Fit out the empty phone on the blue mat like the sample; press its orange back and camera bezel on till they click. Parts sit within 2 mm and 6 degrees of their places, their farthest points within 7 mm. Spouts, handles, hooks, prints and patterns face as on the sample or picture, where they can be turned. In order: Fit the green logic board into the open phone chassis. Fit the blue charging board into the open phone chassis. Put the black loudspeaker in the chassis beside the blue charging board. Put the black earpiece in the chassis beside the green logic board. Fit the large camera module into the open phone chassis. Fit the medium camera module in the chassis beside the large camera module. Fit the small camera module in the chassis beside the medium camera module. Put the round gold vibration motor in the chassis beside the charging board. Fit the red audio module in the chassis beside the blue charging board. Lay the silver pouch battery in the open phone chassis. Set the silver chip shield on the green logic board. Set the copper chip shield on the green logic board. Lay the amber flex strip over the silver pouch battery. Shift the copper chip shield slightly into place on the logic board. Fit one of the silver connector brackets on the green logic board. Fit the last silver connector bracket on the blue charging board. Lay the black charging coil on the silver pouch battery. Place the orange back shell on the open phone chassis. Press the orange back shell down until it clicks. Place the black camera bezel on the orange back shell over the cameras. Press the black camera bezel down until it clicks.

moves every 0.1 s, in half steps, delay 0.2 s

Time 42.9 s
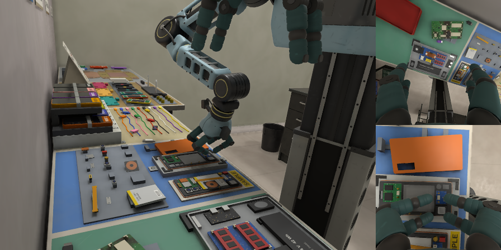C519 R517580427483593531588500548016t519484608i519516609m481516609r481484609e488502470 L517503331500600500431500572112t519566631i519434631m481434631r481566631e585466300

R432496466486458492500t500501500m500499500
R432498466487456490500
R434498467487456490500
R435498468488456489500
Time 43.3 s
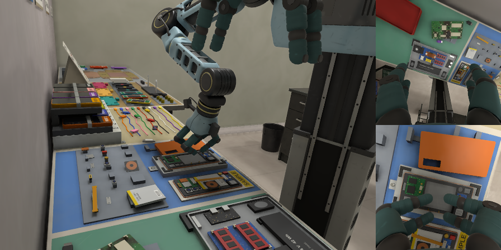C519 R507580422482596523577500564016t519484610i519516609m481516609r481484609e486497472 L517503331500600500431500572112t519566631i519434631m481434631r481566631e585466300

R437498469490456490500
R439498470491456488500
R439498470492456486500
R441498471492456486500
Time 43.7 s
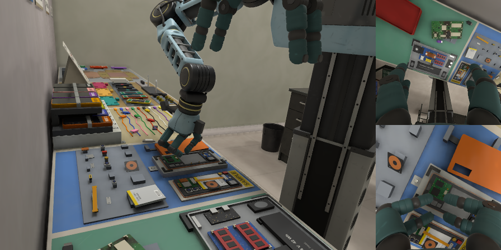C519 R495580416484598511555500583016t519484609i519516609m481515609r481484609e484490475 L517503331500600500431500572112t519566631i519434631m481434631r481566631e585466300

R441498471492456486500
R441498471494456485500
R439498470494456485500
R440498468494454485500
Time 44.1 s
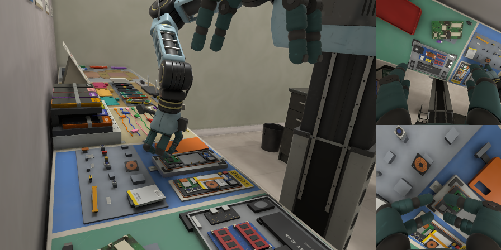C519 R484580410491600504532499595016t519484609i519516609m481515609r481484609e483487475 L517503331500600500431500572112t519566631i519434631m481434631r481566631e585465300

R440498468497454485500
R436496466497456485500
R436496466499456486500
R435496465499456486500
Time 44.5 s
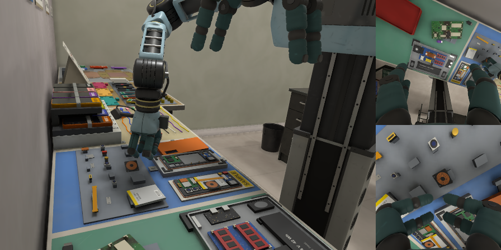C519 R474580405500600501507499600016t519484609i519516609m481515609r481484609e481488471 L517503331500600500431500572112t519566631i519434631m481434631r481566631e585465300

R433498464502456485500
R431500463502456485500
R431502463503458486500
R438506467503464490500
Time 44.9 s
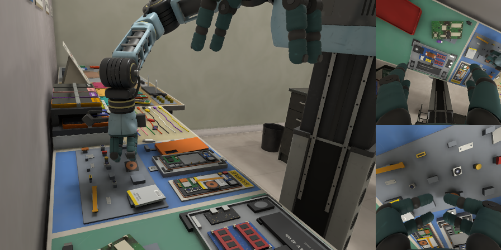C519 R464580400508600501485500599016t519484609i519516609m481515609r481484609e479490465 L517503331500600500431500572112t519566631i519434631m481434631r481566631e585465300

R449512471502470492500
R467516481502480497500
R484518491501488498500
R497512498
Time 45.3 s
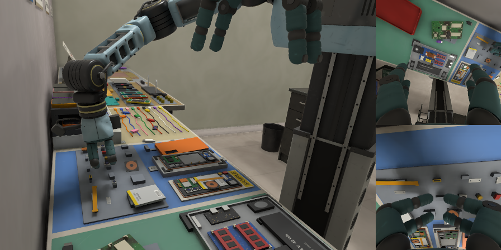C519 R453581393516599506462500593016t519484609i519516609m481515609r481484609e478494450 L516503330500600500431500572112t519566631i519434631m481434631r481566631e585465300

hold
hold
hold
hold
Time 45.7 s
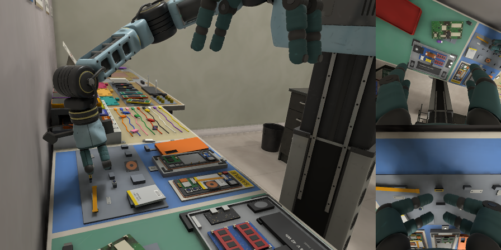C519 R451583393516598507459500591016t519484609i519516609m481515609r481484609e478495448 L517503331500600500431500572112t519566631i519434631m481434631r481566631e585465300

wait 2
R503504499
R501510498
R501516498
R501518498
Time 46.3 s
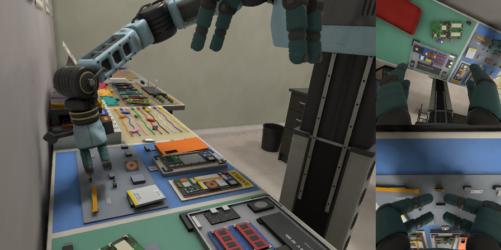C519 R451584393516599507459500591016t519484609i519516609m481515609r481484609e478496448 L517503331500600500431500572112t519566631i519434631m481434631r481566631e585465300

R502516501
R503512502
hold
hold
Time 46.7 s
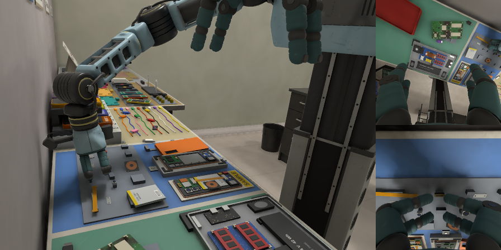C519 R451587392516598507459500591016t519484609i519516609m481515609r481484609e479497446 L517503331500600500431500572112t519566631i519434631m481434631r481566631e585465300

R503498499
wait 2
Rt500505500i500495500m500495500r500505500
hold
Rt500505500i500495500m500495500r500505500
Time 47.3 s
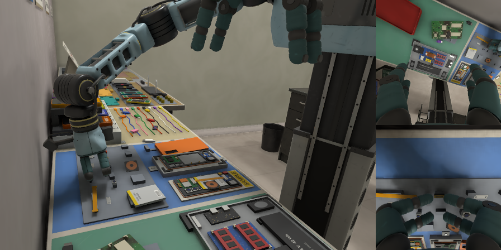C519 R451588392516599507459500591013t519486609i519515609m481515609r481485609e479497446 L517503331500600500431500572112t519566631i519434631m481434631r481566631e585465300

Rt500505500i500495500m500495500r500505500
Rt500500499i500501500m500495500r500505500
Rt500499499i500500499m500495500r500505500
Rt500502498i500498498m500500499r500501499
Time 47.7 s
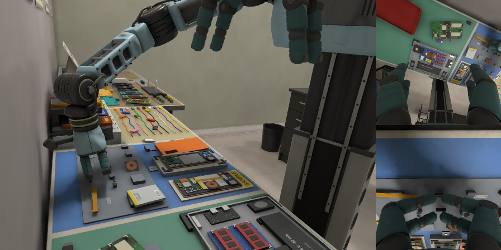C519 R451587392515599507459500591007t519490610i519512610m481508609r481491609e479497446 L517503331500600500431500572112t519566631i519434631m481434631r481566631e585465300

Rt500504499i500495498m500499498r500502498
Rt500506497i500493496m500496496r500504496
hold
hold
Rt500505497
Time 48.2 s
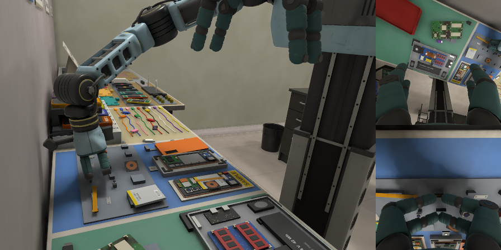C519 R451587392515599507459500591007t519490610i519512610m481506607r481494608e479497446 L517503331500600500431500572112t519566631i519434631m481434631r481566631e585465300

R502494501
R502486501
R507474504
R517462510e491476525
R535458520
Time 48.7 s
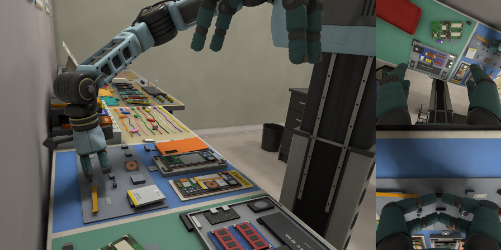C519 R451586392516599507459500591007t519490610i519513610m481506607r481494608e478497447 L516503331500600500431500572112t519566631i519434631m481434631r481566631e585465300

R556464531
R578476544
R597488557
R610494565501498498500
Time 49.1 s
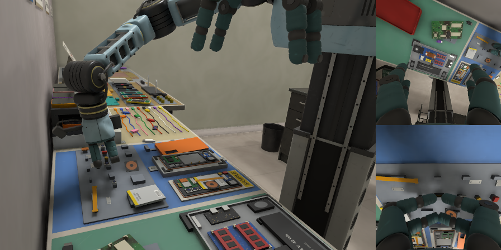C519 R458580397515599507459500591007t519490609i519513610m481506607r481494608e477491456 L517503331500600500431500572112t519566631i519434631m481434631r481566631e585466300

R619498570
R622500569
R618502567499498497500
R606506560
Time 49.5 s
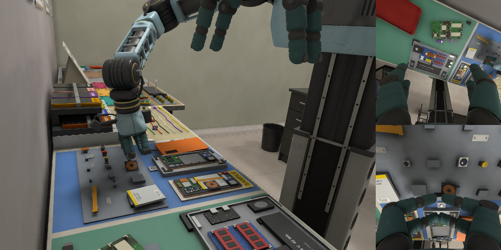C519 R476580408515599507458499591007t519490609i519513610m481506607r481494608e480487470 L517503331500600500431500572112t519566631i519434631m481434631r481566631e585466300

R591514551
R564520536
R537524521
R516522509
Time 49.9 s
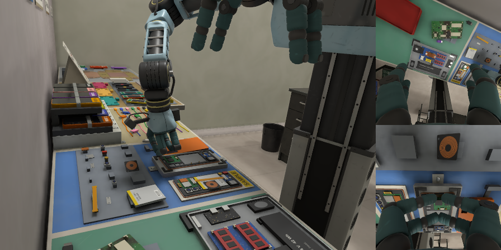C519 R492582417515599507458500591007t519490609i519513610m481506607r481494608e483485477 L517503331500600500431500572112t519566631i519434631m481434631r481566631e585466300

hold
hold
hold
hold
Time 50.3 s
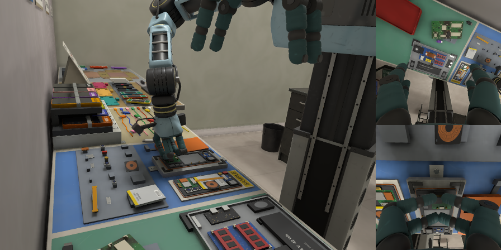C519 R493585418516598507458500591007t519490609i519513610m481506607r481494608e483486477 L517503331500600500431500572112t519566631i519434631m481434631r481566631e585466300

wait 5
R504500500501500498500
hold
R503500499502500497500
hold
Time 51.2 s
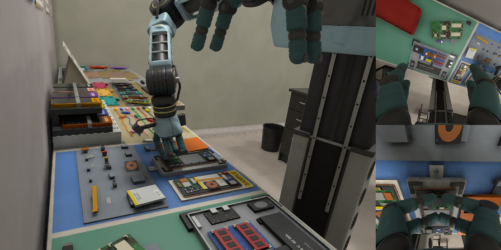C519 R493585418516598507458500591007t519490609i519513610m481506607r481494608e483486477 L517503331500600500431500572112t519566631i519434631m481434631r481566631e585466300

hold
R502498501501500498500
R503498502502500497500
hold
